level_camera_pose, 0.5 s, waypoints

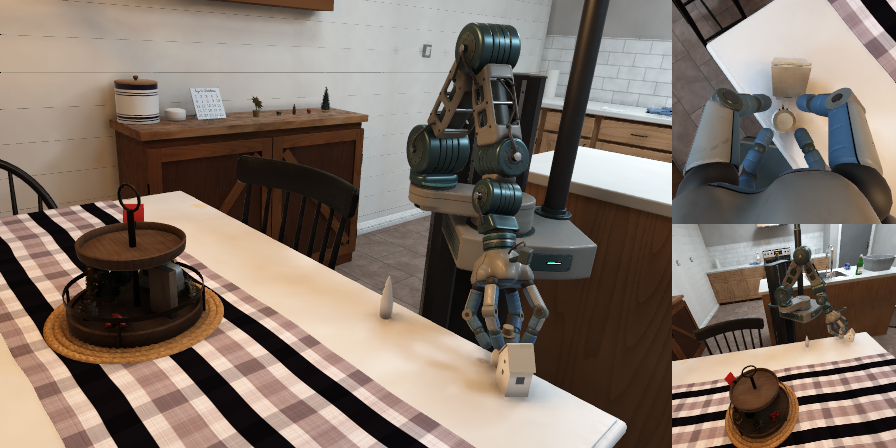R 329 489 805, 4 84 -55, -77 37 51, 52, tips 0 -36 158, 35 0 158, 0 35 158, -36 0 158. Camera 544, 2 34 94, 100 -6 0
R582622451504584445423537551052t500500500i500500500m500500500r500500500

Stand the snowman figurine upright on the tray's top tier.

R582622451504584446422537551031t500512500i490500500m500490500r510500500
